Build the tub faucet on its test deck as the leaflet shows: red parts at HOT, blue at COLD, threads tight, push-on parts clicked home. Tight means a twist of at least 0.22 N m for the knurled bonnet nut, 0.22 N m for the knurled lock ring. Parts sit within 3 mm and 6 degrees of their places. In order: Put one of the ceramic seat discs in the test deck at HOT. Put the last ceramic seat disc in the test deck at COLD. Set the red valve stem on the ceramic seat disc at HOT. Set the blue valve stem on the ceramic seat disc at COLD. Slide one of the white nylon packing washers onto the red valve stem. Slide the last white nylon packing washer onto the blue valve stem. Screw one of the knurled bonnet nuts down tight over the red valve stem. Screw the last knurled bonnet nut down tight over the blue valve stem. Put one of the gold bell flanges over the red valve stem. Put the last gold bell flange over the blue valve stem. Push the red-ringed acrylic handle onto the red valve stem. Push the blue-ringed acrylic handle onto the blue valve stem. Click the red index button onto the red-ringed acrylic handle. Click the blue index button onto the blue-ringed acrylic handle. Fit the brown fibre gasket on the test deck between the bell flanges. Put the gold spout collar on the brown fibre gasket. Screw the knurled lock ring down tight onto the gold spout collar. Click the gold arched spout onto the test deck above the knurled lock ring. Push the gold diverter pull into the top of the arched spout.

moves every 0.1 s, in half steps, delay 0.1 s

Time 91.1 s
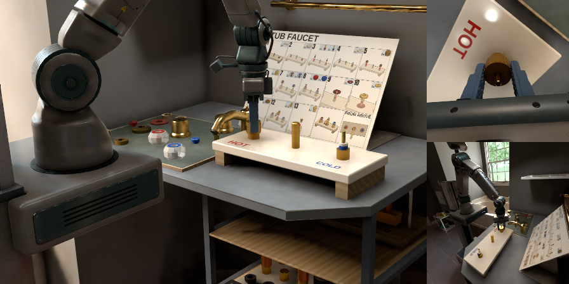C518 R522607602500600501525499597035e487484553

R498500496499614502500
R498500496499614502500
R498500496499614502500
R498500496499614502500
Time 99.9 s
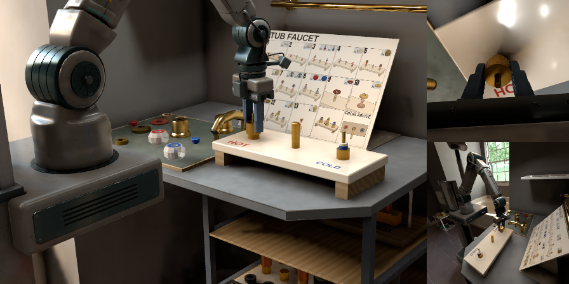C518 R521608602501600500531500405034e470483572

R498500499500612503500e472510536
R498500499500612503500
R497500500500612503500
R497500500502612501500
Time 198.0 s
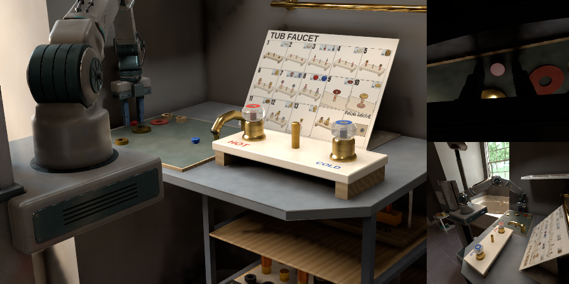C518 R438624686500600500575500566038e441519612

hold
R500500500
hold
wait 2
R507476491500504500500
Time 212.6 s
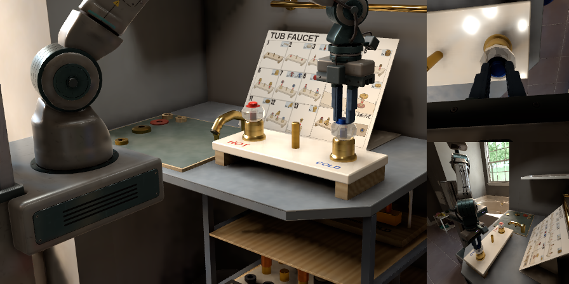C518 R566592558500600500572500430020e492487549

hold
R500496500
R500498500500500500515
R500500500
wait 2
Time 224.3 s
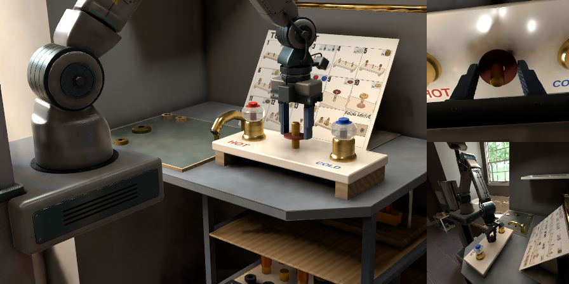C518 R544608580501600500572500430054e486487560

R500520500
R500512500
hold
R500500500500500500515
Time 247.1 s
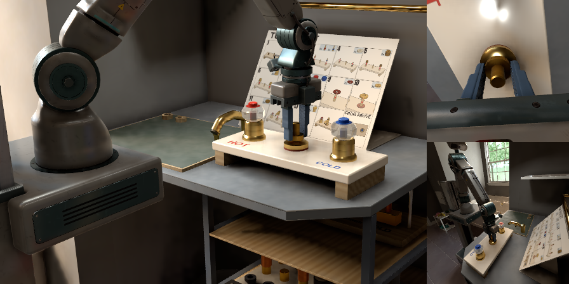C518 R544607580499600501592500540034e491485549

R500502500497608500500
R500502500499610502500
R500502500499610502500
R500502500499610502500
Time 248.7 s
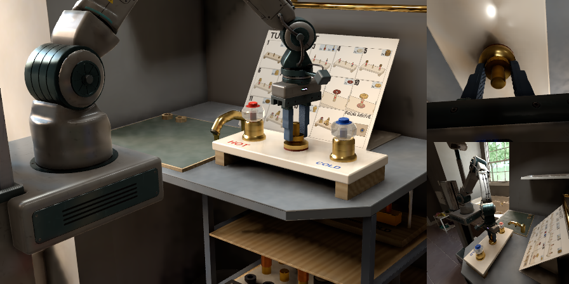C518 R544607580498600500409499457034e477492578

R504502501498610499500e481524541
R506502502498610499500
R506502502497602500500
R506500502500566500500
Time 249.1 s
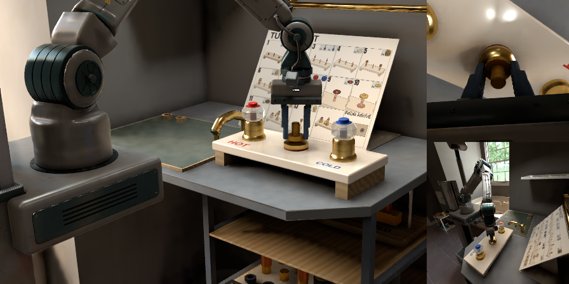C518 R544607580499600500406499533034e474496586

R506500502500526500500
hold
R503502500500500500500
hold
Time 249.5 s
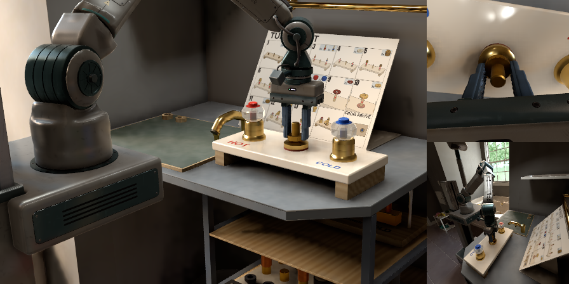C518 R544607580499600500414499551033e473497587

R500500500
hold
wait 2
R504500498500498500513
R504500498500492497500
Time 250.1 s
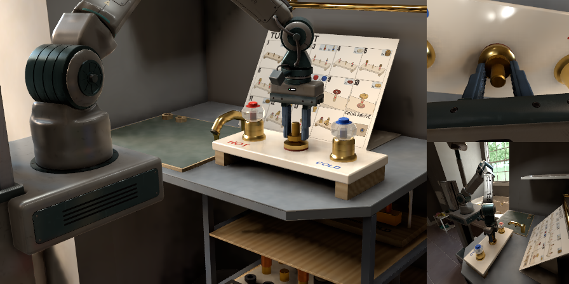C518 R544607580499600500414499552033e473497587

R504500498500454497500
R500500500501412498500
R500500497500388500500
R498500499500384500500
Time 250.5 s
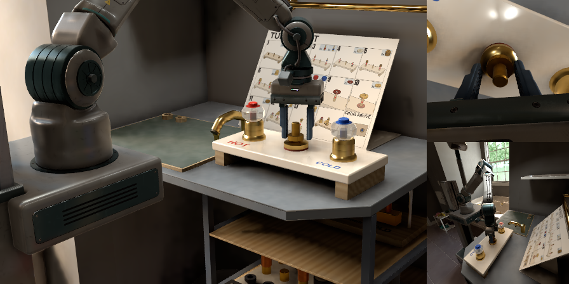C518 R545607580500600500401500513046e475494582

R497500500500382500500
R500498500500382500500
R500498500500384500500
R500500500500384500500
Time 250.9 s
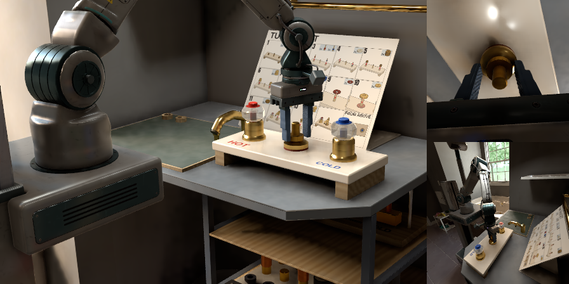C518 R544607580500600500423500436046e479489573

R497500500502384501500
R498500499502384501500
R498498499500384500500
R500500500500382500500
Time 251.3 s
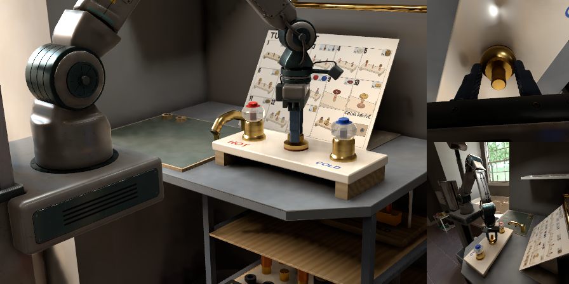C518 R544607580500600500495500400046e483487565

R500500500500382500500
R500500500500384500500
R498498499501384498500
R498500499501384498500e515496468
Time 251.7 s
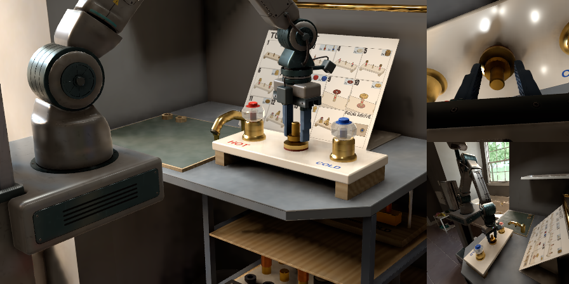C518 R544607580500600500570500429046e486486557

R498500499500384500500
R499500502500382500500
R500500500500382500500
R501500498500384500500
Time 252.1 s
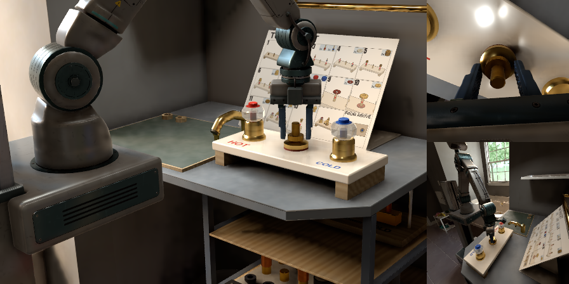C518 R544607580500600500600500504046e490485551

R500500500500384500500
R499500502500384500500
R498500499500384500500
R498500499500388500500
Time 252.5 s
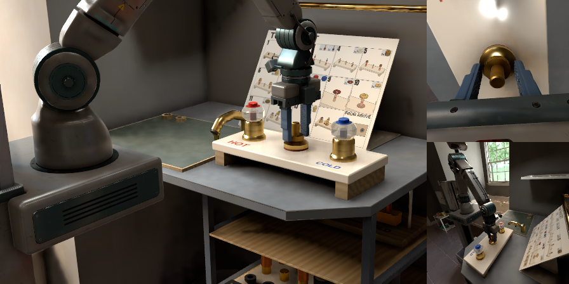C518 R544607580500600500565500576046e494486543

R498500499500410500500
R500500500500440500500
R500500500502470501500
hold
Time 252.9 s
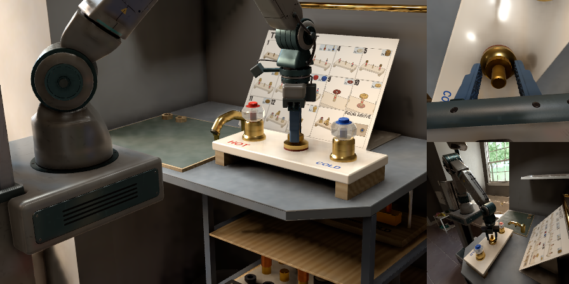C518 R544607580500600499514501599046e496487538

R500500500500498500500
R499500502500500500460
R499500502500500500460
R500500500500500500460
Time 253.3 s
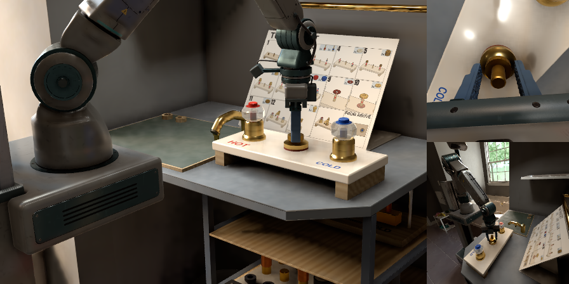C518 R544607580500600500512500599035e496487538

hold
hold
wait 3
R501500498500544500500
R501500498500588500500
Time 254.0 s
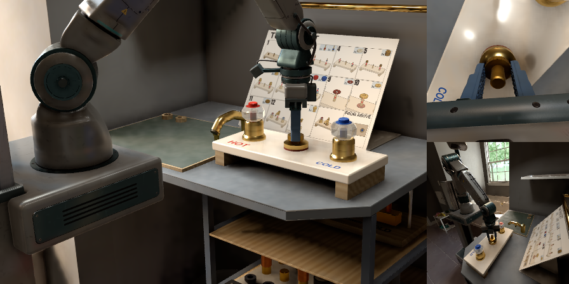C518 R544607580500600500513500599035e496487539

R501500498500612500500
R501500498500612500500
R501500498498612499500
R501500498498612499500
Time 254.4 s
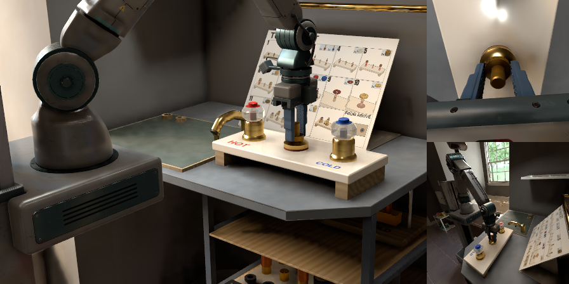C518 R544607580500600500578500562035e492486546

R501500498500612500500
R501500498499612502500
R501500498499612502500
R501500498499612502500e480502542
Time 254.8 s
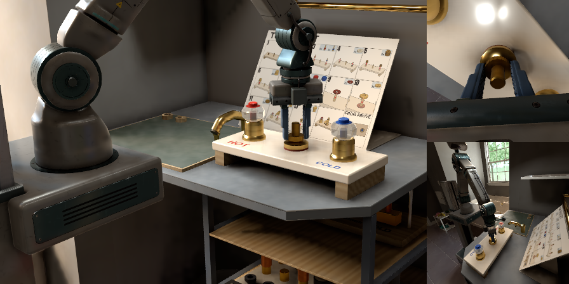C518 R544607580500600500599500487035e489485553

R501500498499610502500
R501500498499610502500
R501500498500612500500
R501500498500612500500
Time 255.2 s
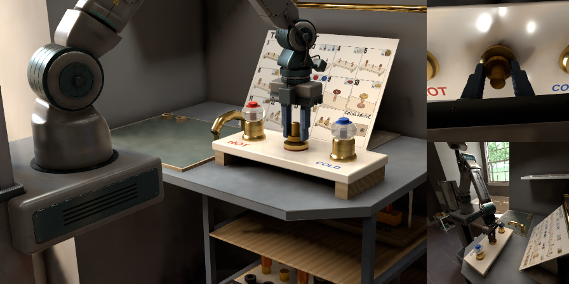C518 R544607580500600500561500421035e485486561

R501500498500612500500
R501500498500612500500
R501500498500612500500
R501500498500610500500
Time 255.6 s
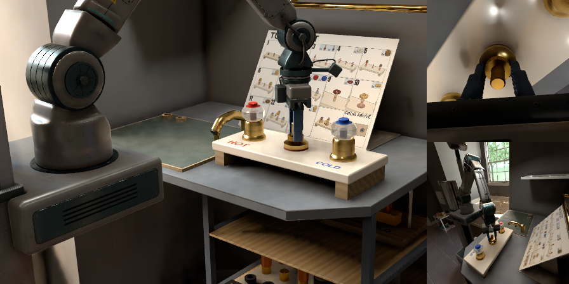C518 R544607580500600500487500401035e481488568

R501500498500610500500
R501500498500612500500
R501500498500612500500
R501500498500612500500
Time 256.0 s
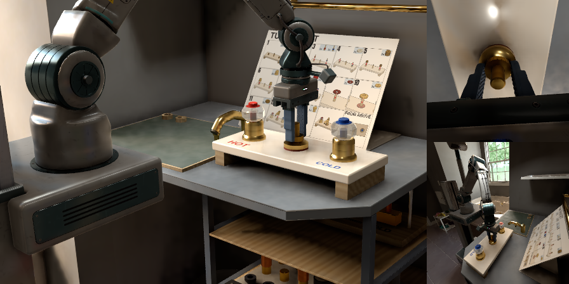C518 R544607580500600500420500440035e478490576

R503500500500612500500
R503500500500612500500
R503500500499612502500e482528542
R503500500499604502500
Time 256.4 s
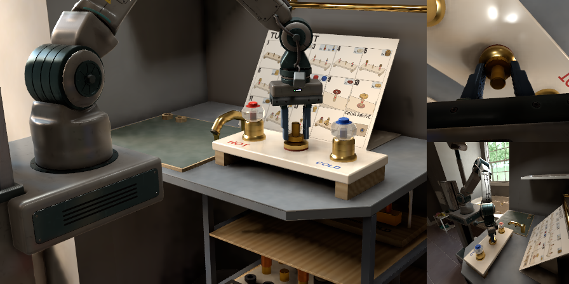C518 R544607580500600500401500514035e474494583

R503500500500568500500
hold
hold
hold
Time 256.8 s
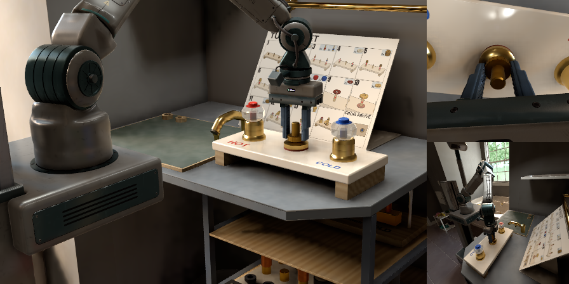C518 R544607580500600500414500552035e473497586

R500500500500500500500
hold
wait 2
R501500498500498500510
R503500500
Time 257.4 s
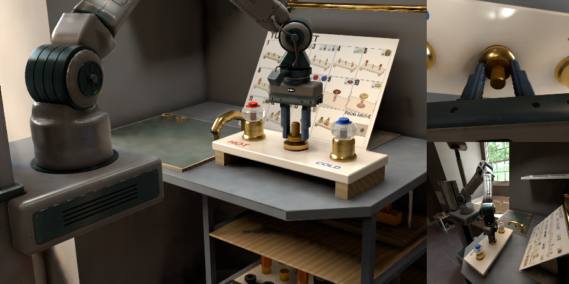C518 R544607580500600500415500552035e473497586

hold
hold
R499502502500482500500
R500500500500440500500
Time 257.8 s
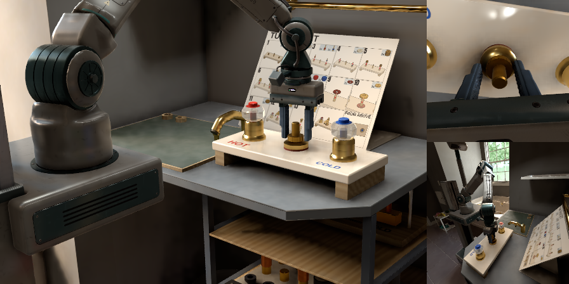C518 R544607580500600500414500551045e473496586

R500500500500402500500
R501498498500386500500
R500500500500384500500
R500500500500384500500
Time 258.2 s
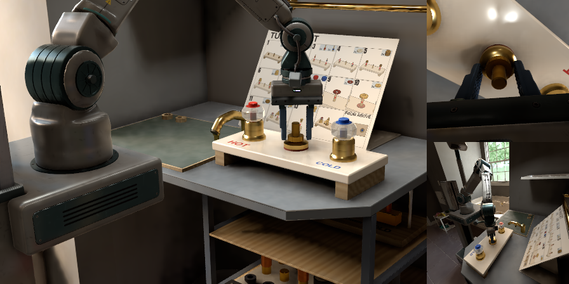C518 R544608580500600500401500487045e476492579

R498500499500382500500
R498498499500382500500
R497498500502384501500
R500500500502384501500
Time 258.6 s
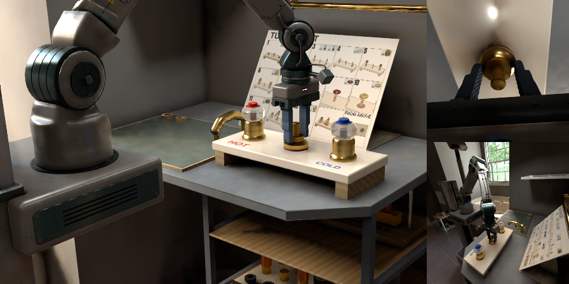C518 R544607580500600499443500418045e480488571

R500500500500384500500
R500500500501382498500
R500500500500382500500
R500500500500384500500
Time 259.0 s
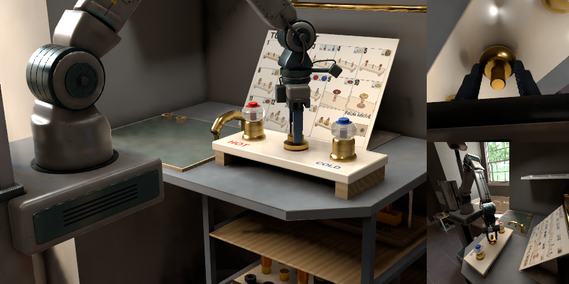C518 R544608580500600500522500403045e484486562

R500498500500384500500
R498498499500384500500
R500500500500384500500
R500500500500384500500e516500469
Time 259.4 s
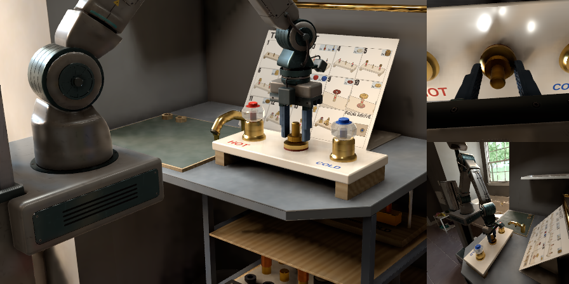C518 R544607580500600500587500450045e488486555

R500500500500384500500
R498500499500382500500
R500500500500382500500
R500500500500384500500
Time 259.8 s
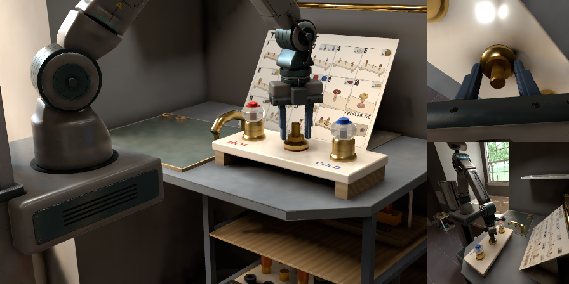C518 R544607580500600500595500530045e491486548

R500500500502384501500
R498500499502384501500
R500500500501394498500
R500500500501420498500
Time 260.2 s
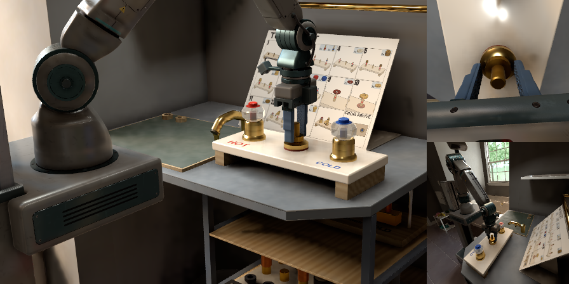C518 R544607580500600500543500590045e495487540

R500500500500448500500
R500500500500476500500
hold
R499500502500500500500
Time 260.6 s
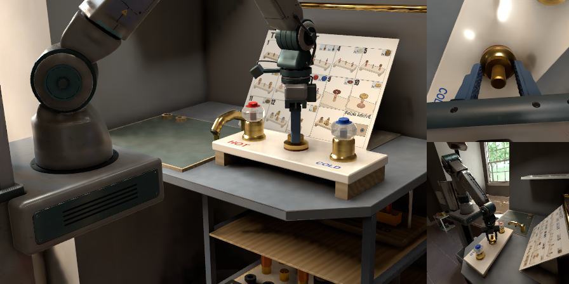C518 R544608580500600500512500599045e496488538

R500500500500500500460
R500500500500500500460
R500500500500500500490
R500500500500502500490
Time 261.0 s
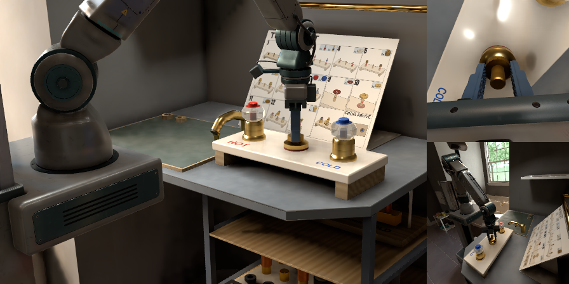C518 R544608580500600500512500599033e496488538

R500500500500500500490
R500500500500500500500
hold
hold
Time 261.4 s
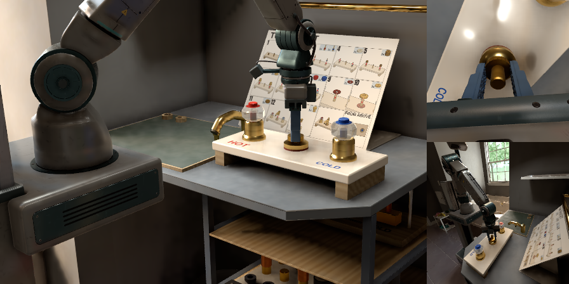C518 R544608580500600500512500599033e496488538

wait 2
R500500500500544500500
R500500500500588500500
R500500500500610500500
R500500500500612500500
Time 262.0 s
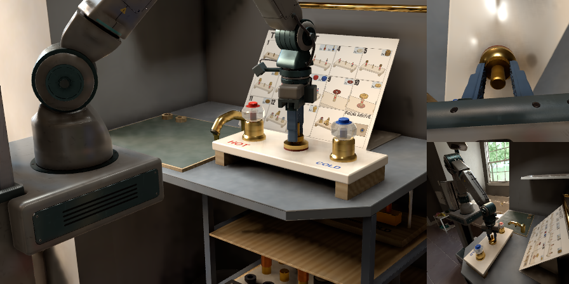C518 R544608580500600500557500582033e494487543

R501500498500612500500
R501500498500612500500
R501500498500612500500
R500500497500612500500e481498541
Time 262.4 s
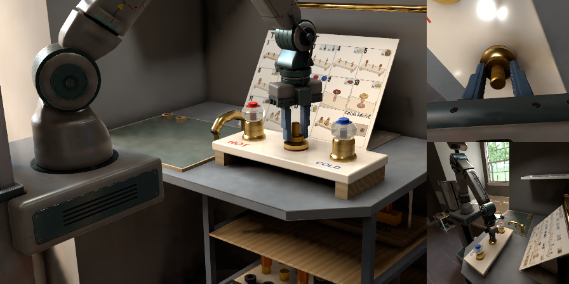C518 R544608580500600500599500517033e490486550

R498500499500610500500
R498500499499610502500
R498500499499612502500
R498500499499612502500
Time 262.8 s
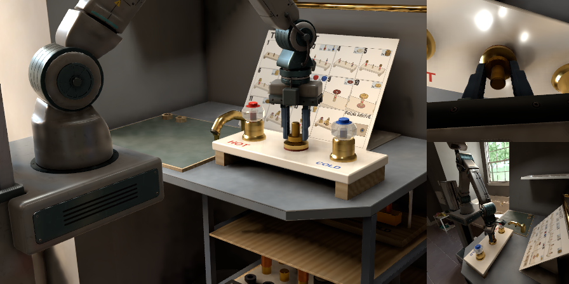C518 R544608580501600500582500442033e486486557

R498500499499612502500
R498500499502612501500
R498500499502610501500
R498500499502610501500
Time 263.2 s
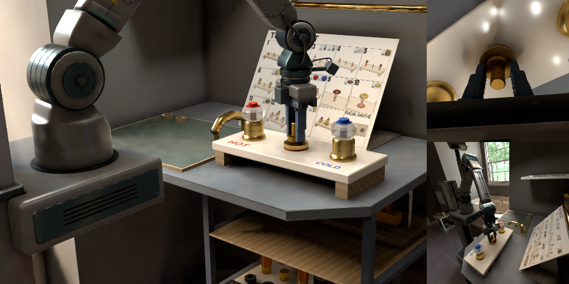C518 R544608580501600500516500401033e483487564

R498500499502612501500
R498500499502612501500
R498500499502612501500
R498500499502610501500
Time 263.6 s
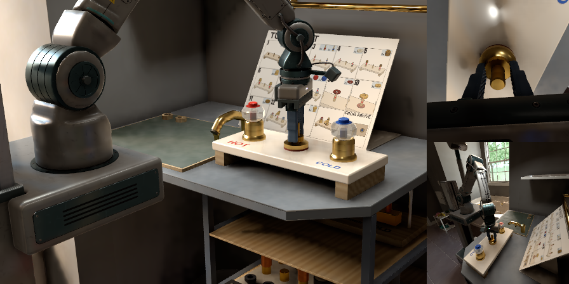C518 R544608580500600500441500419033e480489572

R500500500500610500500e480520542
R500500500500612500500
R500500500500612500500
R500500500500612500500
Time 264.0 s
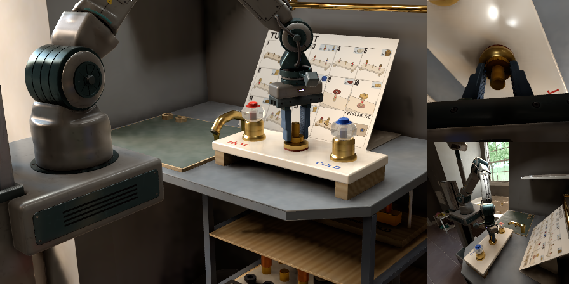C518 R544608580500600500401500485033e476492580

R500500500502610501500
R500500500502604501500
R500500500500568500500
hold
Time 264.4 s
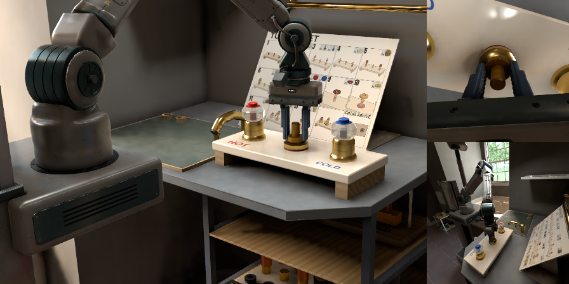C518 R544608580501600500413500550033e473496586

hold
R500500500499500502500
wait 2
R500500500500500500513
hold
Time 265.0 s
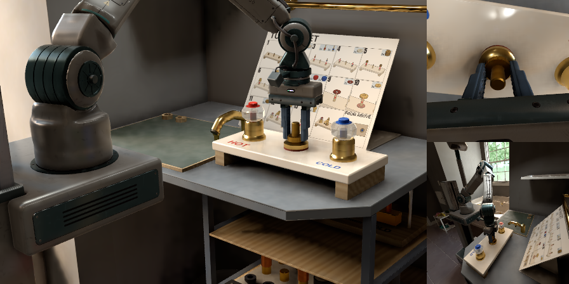C518 R544608580500600500414500551033e473496586

hold
hold
R500500500500492500500
R500500500500454500500
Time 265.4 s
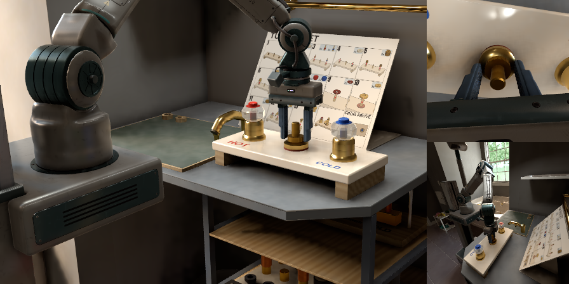C518 R544608580500600500413500550046e473496586

R500500500500412500500
R501500498500388500500
R500500500500384500500
R500498500500384500500
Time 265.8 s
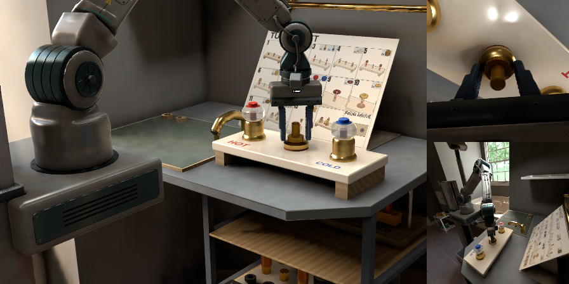C518 R544608580500600500402500483046e476492579

R498498499500382500500
R500498500500382500500
R500500500500384500500e517488468
R500500500500384500500
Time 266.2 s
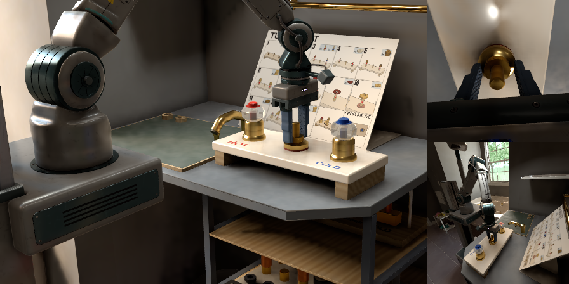C518 R544608580500600500446500416046e480489571

R498500499500384500500
R500500500500382500500
R500500500500382500500
R500500500500384500500
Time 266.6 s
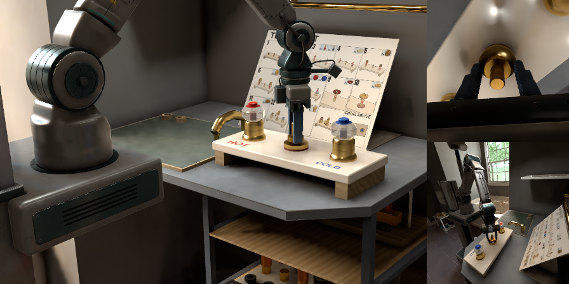C518 R544608580500600500526500404046e483487564

R500498500500384500500
R500498500500384500500
R500500500500384500500
R500500500500384500500
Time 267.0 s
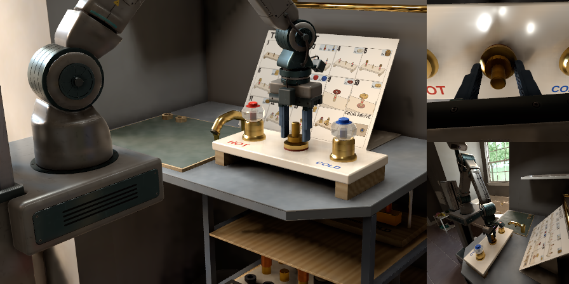C518 R544608580500600500589500454046e487486556

R500500500500384500500
R500500500500382500500
R500500500500382500500
R500500500500384500500
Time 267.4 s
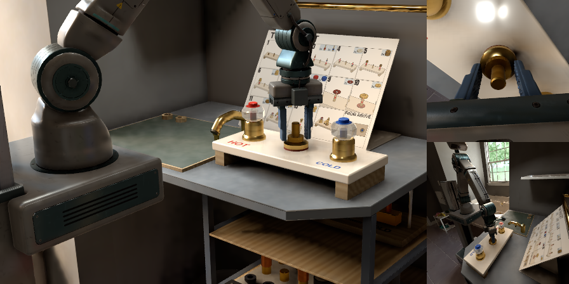C518 R544608580500600500594500534046e491486548

R500500500502384501500
R498500499502384501500
R501500498500388500500
R498500499501410498500
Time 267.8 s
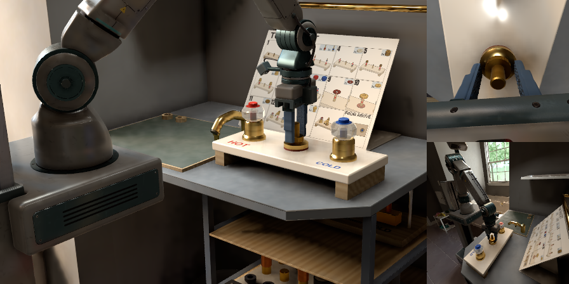C518 R544608580500600500540500592046e495487541

R500500500501440498500
R500500500500470500500e502500497
hold
R499500502500498500500
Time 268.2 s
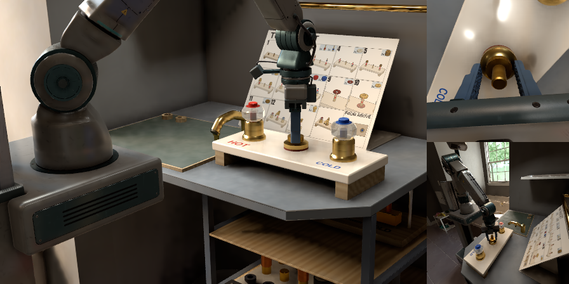C518 R544608580500600500512500599046e496487539

R500500500500500500460
R501500498500500500460
R501500498500502500465
hold
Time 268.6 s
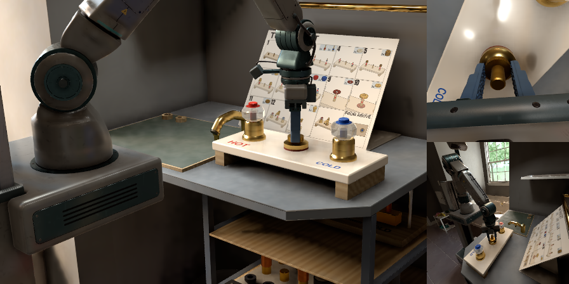C518 R544608580500600500512500599035e496488539

hold
hold
R500500500500546500500
R500500500500592500500
R500500500500616500500
